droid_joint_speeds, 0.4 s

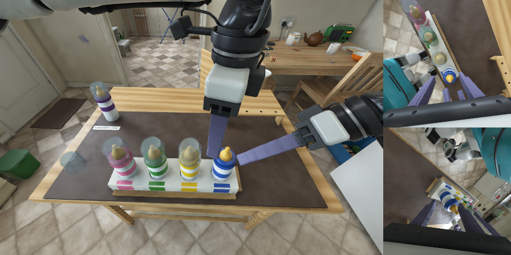R joints 97 79 -88 133 -64 59 23, 347 -143 1012, 11 65 -76, -49 70 52, 72. L joints 117 3 -90 89 -63 92 157, 362 -58 1065, -1 1 -100, 94 -34 -1, 75. Torso joints 343. Base. Head 0 46. Camera 150 -1 1314, 70 0 -72, 0 -100 0

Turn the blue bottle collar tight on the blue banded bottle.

[-0.57, 0.30, -0.15, -0.04, 0.38, -0.66, -2.33, 0.44, -0.01, -0.18, -0.01, -0.15, -0.01, -0.02, 0.02, 0.42, 0.000, 0.000, 0.000, 0.000, 0.00, 0.00]
